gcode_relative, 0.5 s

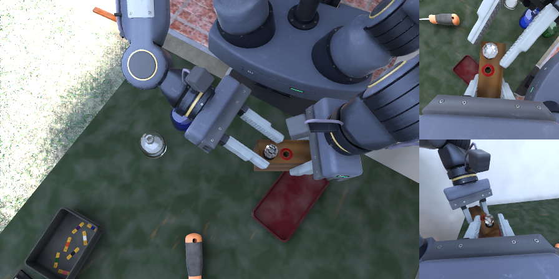R 478 26 195, 13 96 -25, 99 -14 -1, 39. L 452 82 142, 10 -24 -96, -91 -40 0, 40. Camera 644 -2 636, -31 -13 -94, -40 92 0

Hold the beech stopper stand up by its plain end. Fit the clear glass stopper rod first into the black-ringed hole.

T1 G91 G1 X-2.7 Y-22.0 Z7.7 A0.0 B0.0 C0.0 S40.1
T2 G91 G1 X0.0 Y0.0 Z0.0 A0.0 B0.0 C0.0 S0.0
